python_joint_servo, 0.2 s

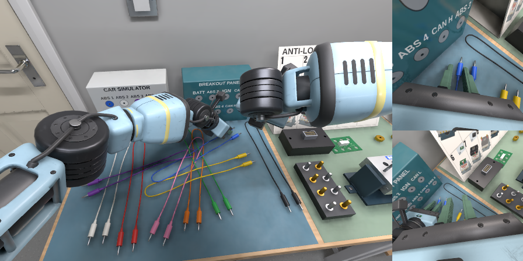R joints 132 29 -111 109 -120 90 116, 577 -188 174, 56 -38 -74, -56 -83 0, 23. L joints 107 -5 -111 43 -73 27 -12, 683 -112 16, 40 -55 -74, -81 -59 0, 23. Torso joints 407. Base. Head 0 46. Camera 193 0 514, 70 0 -72, 0 -100 0
right.servo_j([2.309, 0.507, -1.938, 1.895, -2.098, 1.575, 2.018])
right.gripper.move(0.023)
left.servo_j([1.871, -0.082, -1.945, 0.757, -1.266, 0.468, -0.211])
left.gripper.move(0.023)
torso.move(0.407)
base.move(0.000, 0.000, 0.000)
head.move(0.000, 0.800)

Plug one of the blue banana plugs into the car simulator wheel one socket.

right.servo_j([2.309, 0.506, -1.937, 1.892, -2.098, 1.575, 2.016])
left.servo_j([1.870, -0.088, -1.948, 0.748, -1.268, 0.473, -0.212])
left.gripper.move(0.000)
